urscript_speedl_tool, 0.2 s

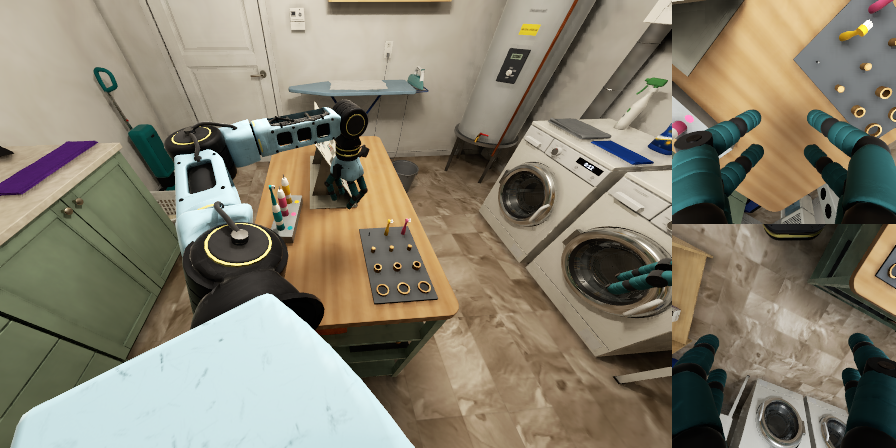R 476 309 122, 0 100 0, -52 0 86, 112, tips 19 -66 131, 19 66 131, -19 66 131, -19 -66 131. L 28 414 513, 0 100 0, 76 0 -65, 40, tips 19 28 131, 19 -28 131, -19 -28 131, -19 28 131. Base. Head 59 45. Camera 595, 0 71 70, 100 0 0

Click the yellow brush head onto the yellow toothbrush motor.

speedl(in_tool([0.000, 0.000, 0.000, 0.00, 0.00, 0.00]), a=5) # right
rq_move(0) # right
set_thumb([0.000, 0.000, 0.000]) # right
set_index([0.000, 0.000, 0.000]) # right
set_middle([0.000, 0.000, 0.000]) # right
set_ring([0.000, 0.000, 0.000]) # right
speedl(in_tool([0.133, 0.190, 0.085, 0.03, -0.03, -0.52]), a=5) # left
rq_move(163) # left
set_thumb([0.000, 0.000, 0.000]) # left
set_index([0.000, 0.000, 0.000]) # left
set_middle([0.000, 0.000, 0.000]) # left
set_ring([0.000, 0.000, 0.000]) # left
set_base([0.000, 0.000, 0.00])
set_head([0.00, 0.00])
